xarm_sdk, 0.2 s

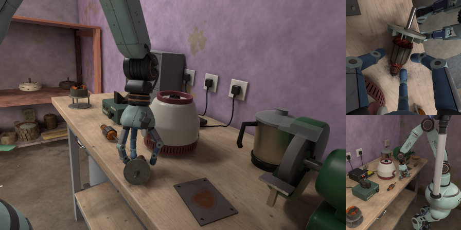R 304 126 34, -9 -20 -97, -80 60 -5, 50, tips 0 -49 146, 22 12 147, -22 12 147. Camera 148 -345 342, 46 83 -33, 89 -45 9
arm.set_servo_cartesian([304.2, 125.7, 34.2, -177.1, -12.6, -127.6])
arm.set_gripper_position(299)
arm.move_thumb(0.0, -48.9, 146.2)
arm.move_index(21.7, 12.5, 146.9)
arm.move_middle(-21.7, 12.5, 146.9)

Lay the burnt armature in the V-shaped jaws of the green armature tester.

arm.set_servo_cartesian([305.7, 124.1, 29.2, -177.1, -12.5, -127.6])
arm.set_gripper_position(297)
arm.move_thumb(0.0, -49.0, 146.2)
arm.move_index(22.0, 13.0, 146.8)
arm.move_middle(-22.0, 13.0, 146.8)
